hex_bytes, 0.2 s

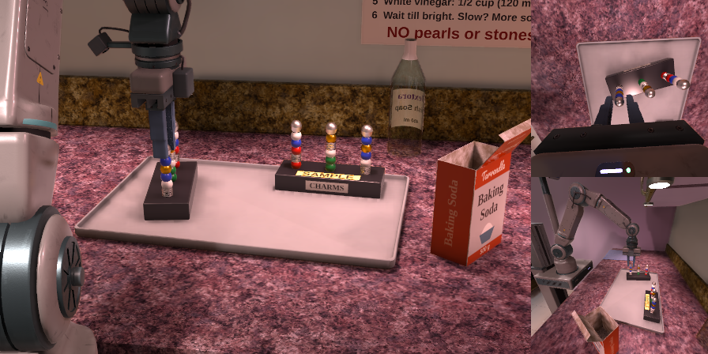R -151 383 1036, 0 100 0, 19 0 98, 24. Base. Camera 494, 0 39 92, 100 1 0

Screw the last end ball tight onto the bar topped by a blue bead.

7FA8037FF8017FE7C2D09800800800
